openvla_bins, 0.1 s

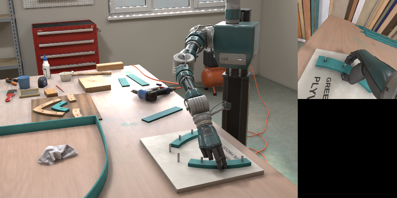R 257 228 1309, 31 92 23, -2 25 -97, 37, tips 16 22 124, 24 75 125, 7 73 126, -10 42 56, -22 41 51. Base. Camera 684, -4 -95 -32

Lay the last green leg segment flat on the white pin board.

128 128 128 128 128 128 123 128 128 128 128 128 128 128 128 128 128 127 129 128 127 130 128 128 128
